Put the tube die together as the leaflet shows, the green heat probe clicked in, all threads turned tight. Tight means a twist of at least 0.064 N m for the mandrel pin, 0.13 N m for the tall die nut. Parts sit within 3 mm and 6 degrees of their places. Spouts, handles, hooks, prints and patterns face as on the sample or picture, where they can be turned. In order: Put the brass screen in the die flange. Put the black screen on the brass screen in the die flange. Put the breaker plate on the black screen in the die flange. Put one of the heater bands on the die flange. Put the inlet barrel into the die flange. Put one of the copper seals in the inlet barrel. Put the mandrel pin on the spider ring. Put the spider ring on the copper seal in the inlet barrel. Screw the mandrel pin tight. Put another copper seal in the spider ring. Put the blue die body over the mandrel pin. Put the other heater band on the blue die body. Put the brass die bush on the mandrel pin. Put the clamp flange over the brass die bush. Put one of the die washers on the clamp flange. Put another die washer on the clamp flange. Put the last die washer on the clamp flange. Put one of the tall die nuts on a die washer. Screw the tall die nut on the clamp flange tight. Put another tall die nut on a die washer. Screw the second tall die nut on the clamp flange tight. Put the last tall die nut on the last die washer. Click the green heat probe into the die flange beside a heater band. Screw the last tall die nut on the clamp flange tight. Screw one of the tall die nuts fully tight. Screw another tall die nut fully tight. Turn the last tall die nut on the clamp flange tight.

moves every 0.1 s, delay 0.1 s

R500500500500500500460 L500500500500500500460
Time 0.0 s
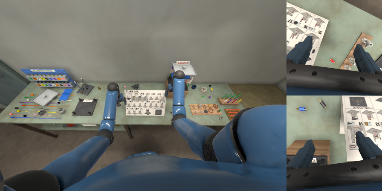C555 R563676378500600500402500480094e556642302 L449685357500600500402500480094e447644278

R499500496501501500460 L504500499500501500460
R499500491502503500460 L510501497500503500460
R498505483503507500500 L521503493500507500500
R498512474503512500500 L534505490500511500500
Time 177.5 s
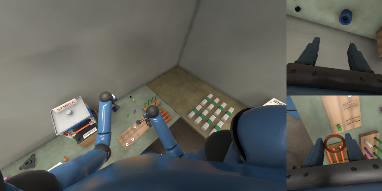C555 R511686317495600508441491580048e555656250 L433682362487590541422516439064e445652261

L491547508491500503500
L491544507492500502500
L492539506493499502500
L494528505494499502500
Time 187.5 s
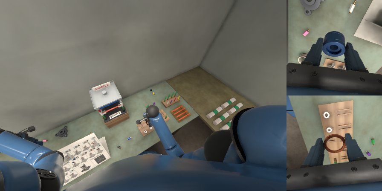C555 R511686317495600507441491580048e555656250 L319683275500600500563500422049e394638250

B476538531
B476539531
B475539531
B475540532
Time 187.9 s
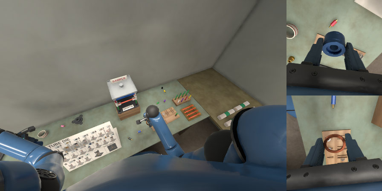C555 R511686317495600507441491580048e555656250 L319683275500600500563500422049e394638250

B474540533
B474540533
B474541533
B475541533
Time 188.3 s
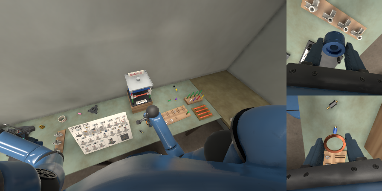C555 R511686317495600507441491580048e555656250 L319684275500600500563500422049e394638250

B475540533
B475539533
B475539532
B476538530
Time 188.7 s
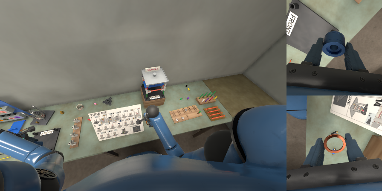C555 R512686317495600507441491580048e555656250 L320684275500600500563500422049e395638250

B477537529
B478535529
B479534528
B480532526
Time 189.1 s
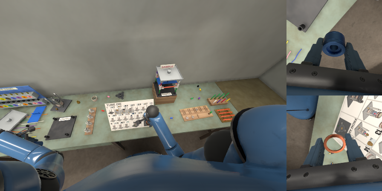C555 R512686317495600508441491580048e555656250 L320684275500600500563500422049e395638250

B481531525
B482529524
B484527521
B485524519
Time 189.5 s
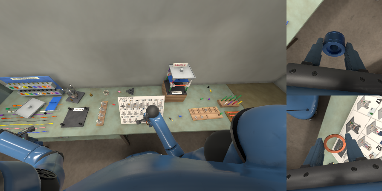C555 R512686317495600508441491580048e555656250 L319684275500600500563500422049e395638250

B486522518
B488519516
B490517514
B492515512
